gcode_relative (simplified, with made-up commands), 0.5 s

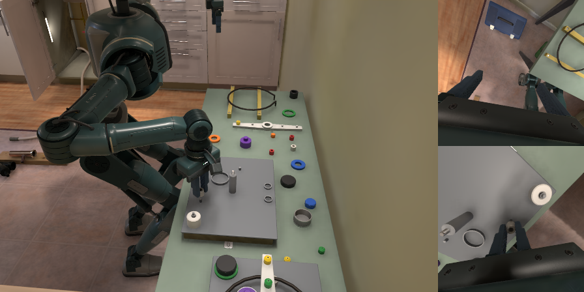R 205 -478 85, 0 0 -100, -81 -58 0, 18. L 387 402 249, 0 0 -100, 0 -100 0, 110. Base. Camera 145 -1172 741, 13 80 -59, 99 -16 0

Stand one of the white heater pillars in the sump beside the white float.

T1 G91 G1 X-0.9 Y1.6 Z-23.8 A0.0 B0.0 C0.0 S11.9
